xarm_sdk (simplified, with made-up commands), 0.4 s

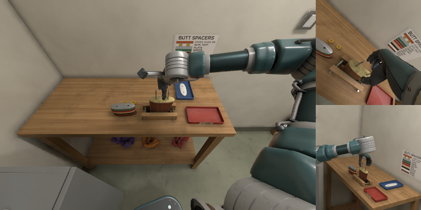R 528 -168 987, 2 1 -100, 99 -15 2, 55, tips 15 12 124, 21 82 125, 4 82 126, -13 82 121, -28 84 109. Base. Head -18 48. Camera 136 -20 1366, 63 -20 -75, -30 -95 1
arm.set_servo_cartesian([528.4, -168.2, 986.5, 179.0, -0.7, 81.2])
arm.set_gripper_position(488)
arm.move_thumb(14.7, 11.7, 124.5)
arm.move_index(20.8, 81.8, 125.4)
arm.move_middle(4.2, 81.8, 125.7)
arm.move_ring(-12.8, 81.8, 121.4)
arm.move_little(-27.7, 84.0, 108.8)
base.move(0.0, 0.0, 0.0)
head.move(-17.6, 48.0)

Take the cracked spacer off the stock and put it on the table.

arm.set_servo_cartesian([528.2, -167.6, 942.2, 179.0, -0.5, 81.3])
arm.set_gripper_position(489)
arm.move_thumb(14.8, 11.6, 124.5)
arm.move_index(20.8, 82.0, 125.5)
arm.move_middle(4.0, 82.2, 125.6)
arm.move_ring(-12.8, 82.0, 121.4)
arm.move_little(-27.6, 84.1, 108.7)
head.move(-17.5, 48.0)
